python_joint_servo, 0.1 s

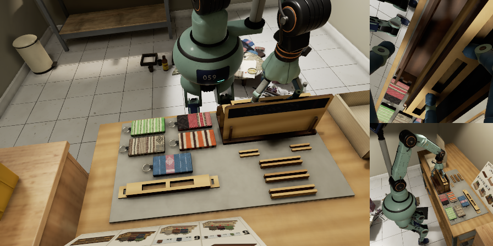R joints -16 17 113 -1 51 17, 375 118 142, -14 -1 -99, 99 -1 -14, 101, tips 0 -63 147, 48 27 146, -50 27 146. Torso joints 285. Base. Camera 845 -143 612, -65 -1 -76, 9 99 -8
arm.servo_j([-0.281, 0.291, 1.979, -0.010, 0.883, 0.301])
arm.gripper.move(0.101)
arm.move_thumb(0.000, -0.063, 0.147)
arm.move_index(0.048, 0.027, 0.146)
arm.move_middle(-0.050, 0.027, 0.146)
torso.move(0.285)
base.move(0.000, 0.000, 0.000)

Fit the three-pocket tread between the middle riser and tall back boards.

arm.servo_j([-0.281, 0.292, 1.982, -0.010, 0.873, 0.300])
arm.gripper.move(0.086)
arm.move_index(0.030, 0.025, 0.145)
arm.move_middle(-0.034, 0.025, 0.145)
